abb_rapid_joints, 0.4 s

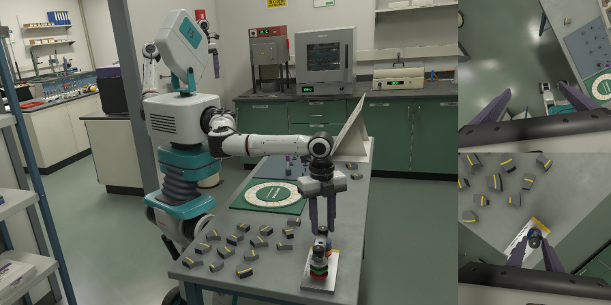R joints 87 140 -87 73 -89 92 -123, -82 -740 933, -1 0 -100, 82 -58 0, 39. L joints 157 24 -137 66 -34 108 -155, 437 243 1277, 0 0 -100, 0 -100 0, 128. Torso joints 345. Base. Camera -918 -1236 1519, 66 67 -32, 69 -72 -10
T_ROB_R: MoveAbsJ [87.1,140.4,-87.0,72.6,-88.6,91.6,-122.6], vmax, fine, tool0;
T_ROB_R: g_MoveTo 38.8;
T_ROB_L: MoveAbsJ [156.6,23.6,-137.0,66.1,-34.5,107.7,-154.7], vmax, fine, tool0;
T_ROB_L: g_MoveTo 128.0;
Set_torso [344.7];
Set_base [0.0,0.0,0.0];

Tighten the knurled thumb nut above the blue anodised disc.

T_ROB_R: MoveAbsJ [87.4,140.3,-87.1,72.1,-88.6,91.7,-162.3], vmax, fine, tool0;
T_ROB_R: g_MoveTo 18.8;
T_ROB_L: MoveAbsJ [156.6,23.8,-137.1,66.5,-34.5,107.4,-154.5], vmax, fine, tool0;
Set_torso [345.9];
